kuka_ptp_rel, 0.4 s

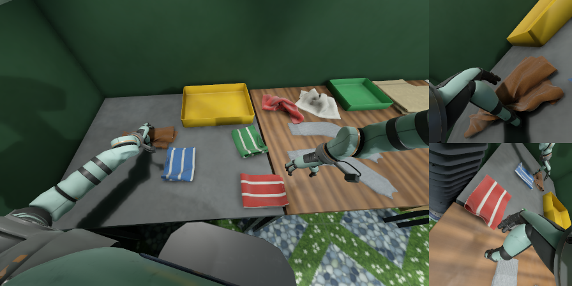R joints 111 52 -144 105 -23 20 88, 423 -209 853, 0 -24 -97, 2 97 -24, 53, tips 13 7 104, 18 72 106, 3 72 105. L joints 1 51 -11 104 18 -52 69, 480 434 807, 31 9 -95, -90 -28 -32, 81, tips 13 11 103, 18 -88 105, 3 -90 105. Torso joints 265. Base. Head 14 49. Camera 121 20 1382, 56 16 -81, 25 -97 -3

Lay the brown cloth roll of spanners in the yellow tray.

R: GRIP(53.0)
L: PTP_REL {A1 3.65, A2 0.56, A3 -1.49, A4 -3.88, A5 2.87, A6 0.44, A7 -1.69}
